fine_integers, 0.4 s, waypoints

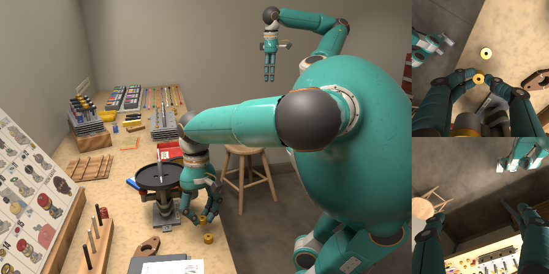R 248 -401 1081, 0 0 -100, 0 100 0, 126, tips 0 -75 146, 12 74 147, -12 74 147. L 345 375 893, 0 1 -100, 66 75 1, 13, tips 0 14 145, 12 -16 146, -12 -15 146. Base. Camera 125 1020 1374, 27 -89 -37, -96 -26 -6
24757,-40102,108140,-14,-31413,46,12610,0,-7490,14558,1152,7363,14674,-1152,7363,14674,34543,37539,89264,-11010,-29398,-104,1273,0,1446,14500,1152,-1553,14635,-1151,-1522,14640,0,0,0

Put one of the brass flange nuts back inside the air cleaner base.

24749,-40108,108159,-13,-31412,45,12610,0,-7487,14560,1152,7361,14675,-1152,7361,14675,38891,34774,103525,-9327,-29975,60,0,0,25,13879,1152,-471,14252,-1151,-410,14243,6,-3,-2
